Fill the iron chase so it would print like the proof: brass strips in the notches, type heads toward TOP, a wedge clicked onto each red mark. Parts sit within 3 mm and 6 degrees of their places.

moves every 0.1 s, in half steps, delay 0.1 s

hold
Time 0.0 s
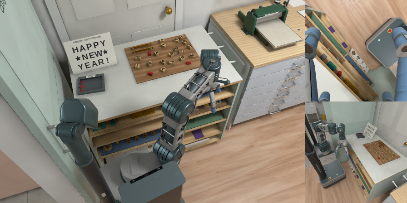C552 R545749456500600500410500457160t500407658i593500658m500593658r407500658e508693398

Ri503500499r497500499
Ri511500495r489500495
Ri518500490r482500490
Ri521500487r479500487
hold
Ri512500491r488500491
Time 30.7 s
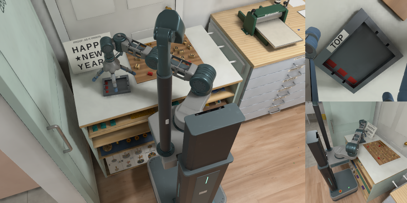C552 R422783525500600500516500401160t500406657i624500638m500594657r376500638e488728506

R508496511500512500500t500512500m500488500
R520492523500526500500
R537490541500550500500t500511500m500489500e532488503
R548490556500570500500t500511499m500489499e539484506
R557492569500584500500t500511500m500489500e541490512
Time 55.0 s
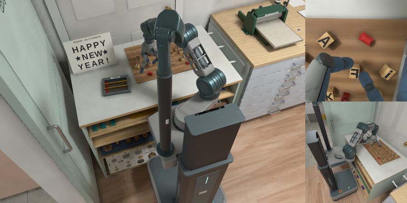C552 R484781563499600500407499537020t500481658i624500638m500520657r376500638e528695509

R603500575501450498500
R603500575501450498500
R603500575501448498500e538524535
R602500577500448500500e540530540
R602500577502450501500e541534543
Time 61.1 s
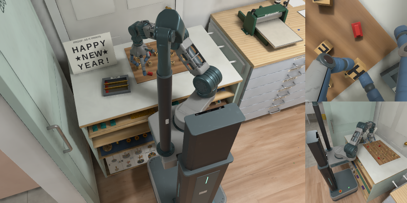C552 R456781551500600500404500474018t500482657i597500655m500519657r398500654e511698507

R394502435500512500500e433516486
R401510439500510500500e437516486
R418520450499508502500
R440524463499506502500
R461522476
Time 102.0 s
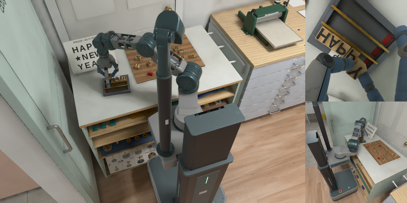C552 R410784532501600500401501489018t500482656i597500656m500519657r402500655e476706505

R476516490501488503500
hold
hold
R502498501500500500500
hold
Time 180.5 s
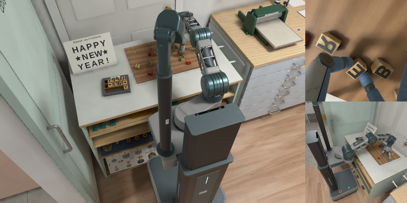C552 R531792594500600500496500600021t500480658i624500638m500521659r376500638e546712525

Rt500507497i498500502m500490495r502500502
Rt500512493i493500506m500481489r507500506
Rt500515491m500476486
Rt500514492i493500505m500477487r507500505
R500498500t500514493i493500505r507500505
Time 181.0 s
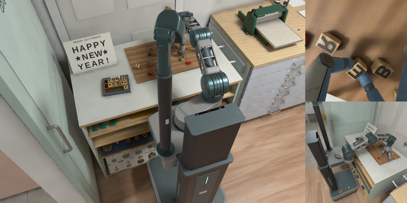C552 R531792594500600500496500600018t500482656i617500644m500519657r383500644e546712525

R500492500i493500505r507500505
R500478500i493500505r507500505
R500458500i493500505r507500505
R492454494500502500500i493500504r507500504
R479468485500508500500i493500504r507500504
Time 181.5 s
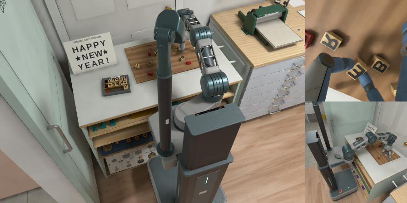C552 R531785594500600501497499600018t500482657i607500651m500519657r393500651e546709524

R455480466497518501500i494500503r507500504e488484476
R427482445499528502500i494500503r507500503e479478462
R406484428500536500500e466470452
R396490418500542500500i496500502m500477487r504500502e463474450
R392496416498544499500
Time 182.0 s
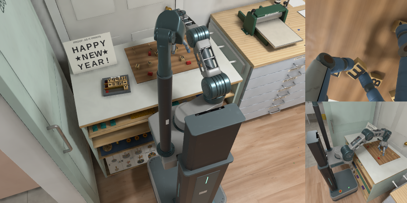C552 R511781579500600501524499597018t500482657i599500655m500519657r402500655e539703514

R392498416499544502500
R389500417499542502500
R391500418499542502500
R392500416500544500500e452496467
R392500416498544499500
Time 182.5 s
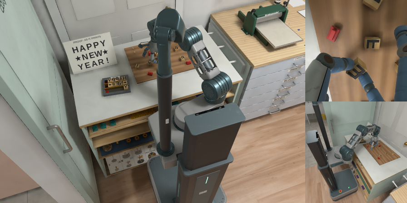C552 R482781557500600501560499580018t500482657i598500656m500519657r403500656e527698503

R392498416497544501500
R391498418499544502500
R391500418499544502500e446510479
R389500417500542500500e438518480
R391502418500542500500
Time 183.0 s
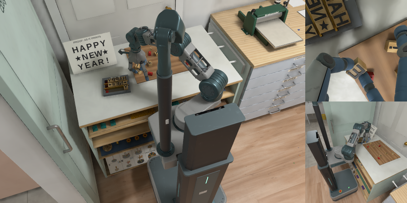C552 R453781535500600500586500551018t500482657i598500656m500519657r403500656e513700497

R393504419500542500500
R405510427499540502500
R420520437499534502500
R440524454499526502500
R459522470500516500500
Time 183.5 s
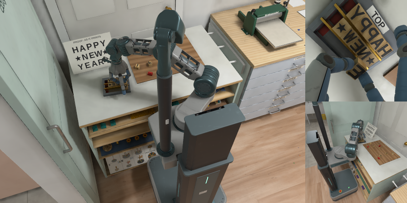C552 R430784517501600500598500521018t500482657i598500656m500519657r403500656e497705494

R479514485502508501500
hold
R501500498499500502500
hold
hold
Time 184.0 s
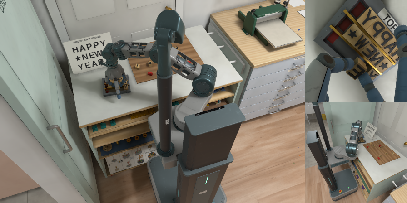C552 R427786515500600500599500517018t500482657i598500656m500519657r403500656e495706494

R498508499
R497514496e499514497
R499516497
R500514500
R499512502
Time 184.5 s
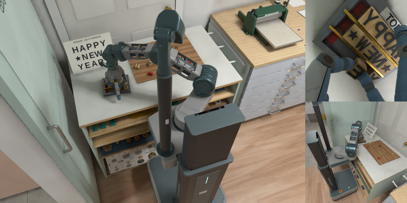C552 R427789514500600500599500517018t500482657i598500656m500519657r403500656e494708494

R498508504
R501508503
R500510500
R501512498
R501512498
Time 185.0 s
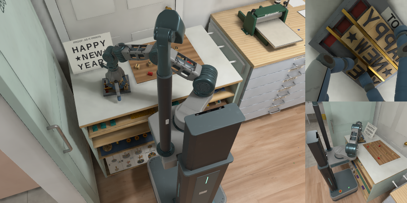C552 R427792515500600500599500517018t500482657i598500655m500519657r403500656e494709494

R501512498
R500508500500502500500
R500504500
hold
hold
R497498501500498491500t500510495i498500501m500482490
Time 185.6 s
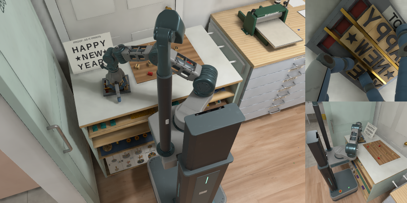C552 R427794515500600500599500516018t500482657i600500654m500519657r403500656e493709494

R496494500502498483500t500503498i499500500m500494497
R489490499505500469500t500499500i501500500m500501500
R492486498506500461500t500497500i501500500m500503500
R504488497506500465500t500496500m500504500
R521494499505500476500
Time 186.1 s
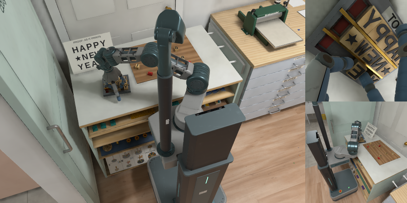C552 R426791515522597503596478517024t500479657i601500654m500522658r403500656e476709493

R532496503505500487500i505500497r494500497
R530498506i512500492r485500492
R521500504t500499501i514500491r483500490
R514500503i514500490r486500491
Ri511500491r489500492
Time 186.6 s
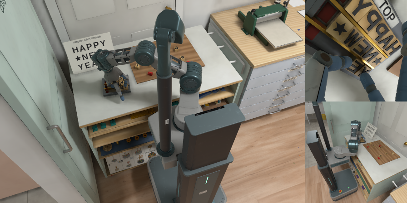C552 R433791516530595505594469516029t500476657i613500647m500524658r389500649e476706492

R500498500i508500493r490500492
R494490499i505500496
R491482500t500500499
R502476510497496505500
R523474530496494512500r498500498
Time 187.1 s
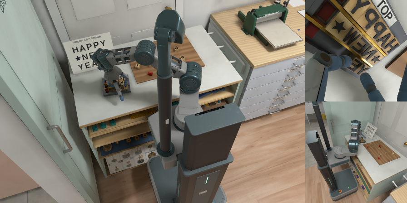C552 R432788516530595505594470517029t500476657i623500639m500524658r378500640e477704492

R552468557495488520500i501500499
R571466581492482525500
R585472597490478529500
R592484602491476527500
R591494604493476523500
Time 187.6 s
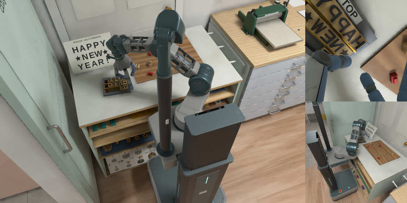C552 R448781535510599502594490532030t500475657i624500638m500524658r376500639e505698500

R589498603496476516500
R588500605497476510500
R588500605498476504500e546516546
R588500605500478500500e537522546
R589500603501478498500e533524546
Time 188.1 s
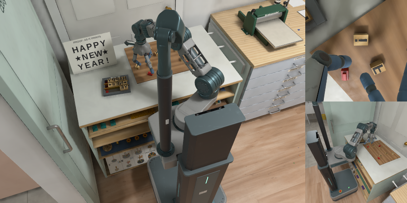C552 R471780562500600500585500553030t500475657i624500638m500524658r376500638e520700512

R587500602500476500500
R587502602500476500500
R587502602500476500500
R587500602503476499500
R587500602504476497500
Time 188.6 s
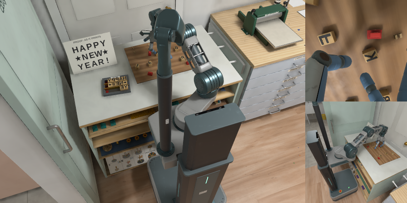C552 R494780590500600499571501570030t500475657i624500638m500524658r376500638e527707528

R587500602506476496500
R584502603509478496500
R581506597513478493500
R569514584515480492500
R555520568518484491500
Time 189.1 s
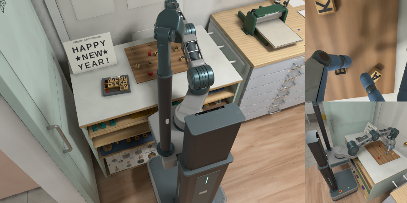C552 R517781616502600506555494584030t500475657i624500638m500524658r376500638e527717542

R539520547515490492500
R523516530512494495500
R506510514
R502504505504500497500
hold
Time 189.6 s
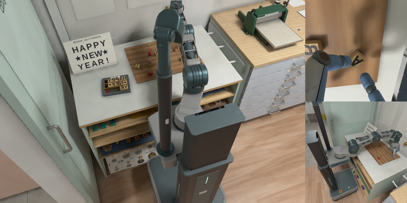C552 R525785625505599515548484586030t500475657i624500638m500524658r376500638e527719544

hold
hold
R497510501
R494522504
R494532504497500501500
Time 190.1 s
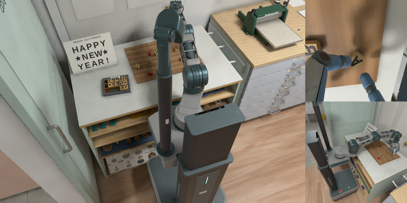C552 R524787626506599516548483586030t500475657i624500638m500524658r376500638e527720544

R496532503
R498522499497500501500
R498512499498500499500
hold
R500502500
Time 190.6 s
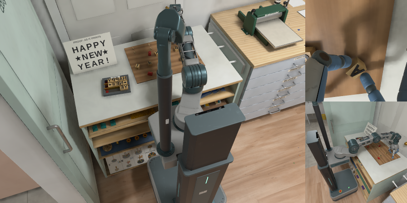C552 R523793626506599513548485586030t500475657i624500638m500524658r376500638e525724546

hold
hold
hold
Rt500504501m500495500
R500500500
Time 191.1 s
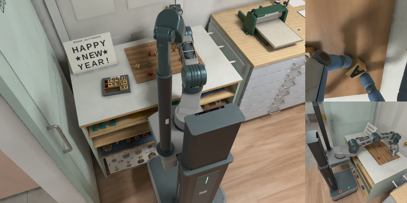C552 R523793626506599513548485586028t500476657i624500638m500523658r376500638e526724546

Rt500504500m500495500
Rt500506500m500495500
Rt500504498m500495497
Rt500509496i495500504m500486493r503500502
Rt500513492i493500506m500478487r506500505
Rt500514492m500477487r507500506
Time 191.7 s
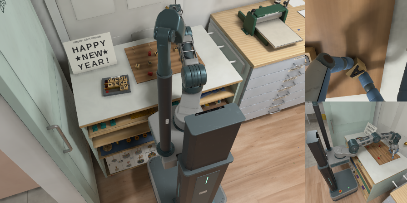C552 R523793626506599513548485586019t500481657i622500640m500519657r378500640e526724546

R500498500t500514493i493500505r507500505
R500492500i493500505r507500505
R500478500502500501500i493500505r507500505
R500456500504500500500i493500505r507500505e506480488
R495452493504496500500i493500505r507500505e505472485
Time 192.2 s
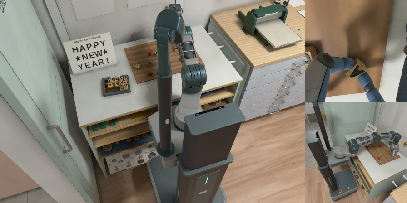C552 R523790626506599514548485586018t500481657i611500648m500518657r388500648e526721545

R483468480498490499500i493500504r507500504e502476483
R464482461491478500500i493500504r507500504e499470479
R441482439487464500500i493500504r506500503e496456469
R425484417484452501500i493500503r506500503e498456461
R415486407481446502500e494460459
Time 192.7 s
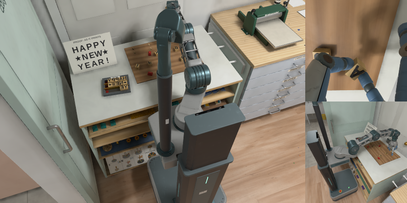C552 R514782616504599510530489595018t500481657i601500654m500518657r398500654e526712538

R414494405483446503500e494468459
R412498404487444503500
R413500402492444503500
R412500404495444502500
R412500404497444501500
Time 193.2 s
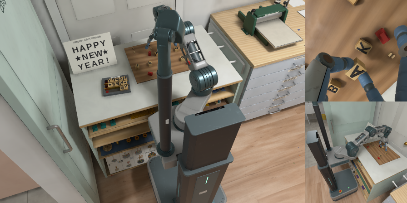C552 R491781590500600501480499598018t500481657i597500655m500518657r401500655e522702525

R410500403497444501500
R412500404498446499500
R412500404498446499500e470490453
R412500404499444502500
R414500405499444502500
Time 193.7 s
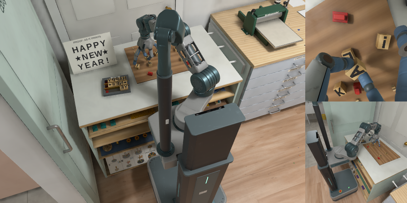C552 R468781565500600501434500575018t500481657i597500655m500518657r401500655e514697512

R412500404498444499500
R410500403498446499500
R412500404500446500500
R414500405499446502500
R413500407497446501500
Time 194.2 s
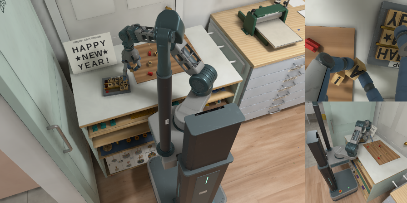C552 R444781539500600501406500534018t500481657i597500655m500518657r401500655e503695503

R415502407498446499500
R423510414500450500500
R434520426499458502500
R450524448499470502500
R468522466498480499500
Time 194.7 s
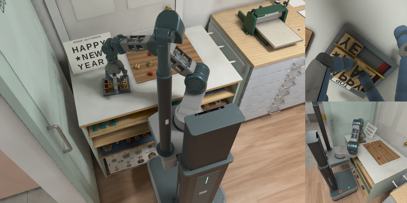C552 R424784517500600499401500490018t500481657i597500655m500518657r401500655e489698497

R482514482500490500500
R495506493499496502500
Re504512497
hold
R500500500
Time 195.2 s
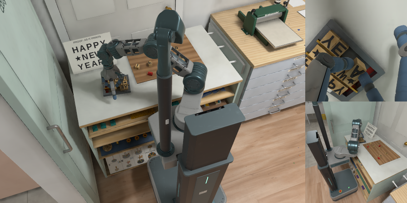C552 R421786514500600499401500483018t500481657i597500655m500518657r401500655e488700496

R499502502501500503500
R504510502500502513500
R507516499497502523500e548500498
R506516496497502519500e537500498
R501514498e514506498
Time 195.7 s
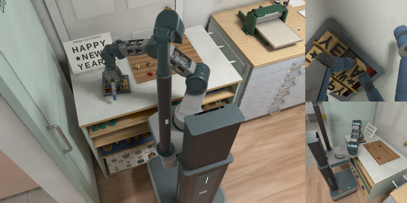C552 R422789514490599498402489484018t500481657i597500655m500518657r401500655e494699496

R497512501e499504502
R500506504
R503508504
R499510502
R500514500
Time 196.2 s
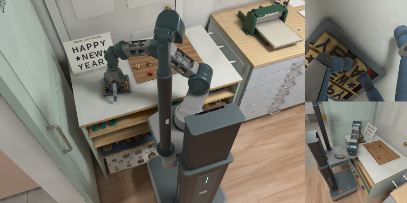C552 R421792514488599498402488484018t500481657i597500655m500518657r401500655e493700496

R500514500
R501510498
R501508498
hold
hold
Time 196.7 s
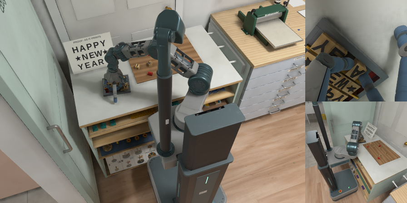C552 R421793514488599498402488484018t500481657i597500655m500519657r399500654e493701496

hold
R503492499
R503480499
R500470500
R500470500
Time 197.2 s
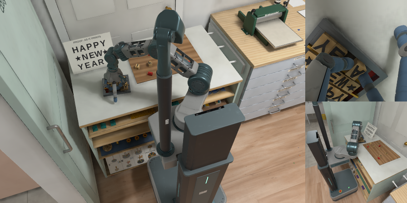C552 R422791514488599498402488484018t500481657i597500655m500518657r401500655e494699496

R500478500
R500486500
hold
hold
hold
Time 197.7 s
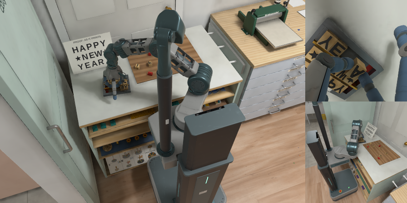C552 R421787514488599498402488484018t500481657i597500655m500518657r401500655e494698496

R493500496
R488504496501500498500
R490508497
R496512498
R500514500
R500514500
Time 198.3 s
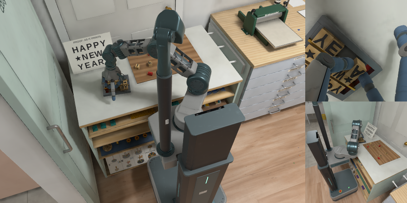C552 R420789513489599498402489484018t500481657i597500655m500518657r401500655e492699496

R499510502
R500508504
R501508503
R500510500
R500512500
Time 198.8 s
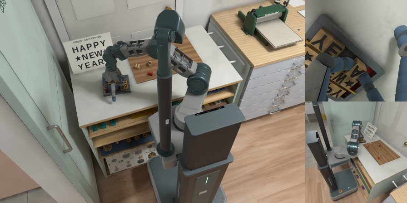C552 R420791514489599498402489484018t500481657i597500655m500518657r401500655e491700496

R500512500
R501510498
R501508498
hold
hold
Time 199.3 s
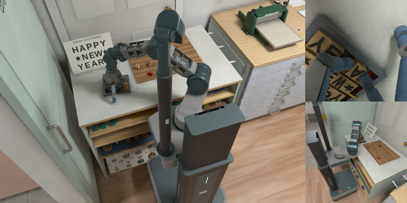C552 R420794514489599499402489484018t500481657i597500655m500518657r399500654e491701496

R500502500
hold
hold
R496496500502500479500t500507497m500488494r502500501
R491490500505498460500t500501500m500501500r499500500
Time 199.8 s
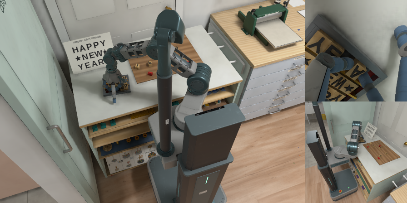C552 R420793514494600500402494484019t500481657i597500655m500519657r399500654e488702496

R486488502506500452500t500498500m500502500r499500500
R491484500508500453500t500496500m500504500
R507486499507500463500r501500500
R523494498505500476500i502500499r499500499
R538498504505500487500t500499500i514500493m500502500r489500493
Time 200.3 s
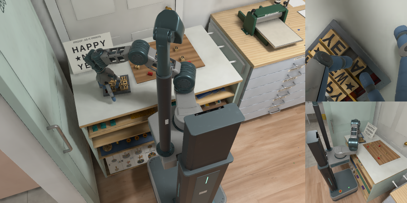C552 R421791514528596504406528484027t500477657i597500655m500523657r399500654e467705492

R539498506t500499500i518500490r485500491
R527500505501500498500i519500488r484500489
R514500503i514500490r487500490
R505500503i509500492
R500498500r495500496
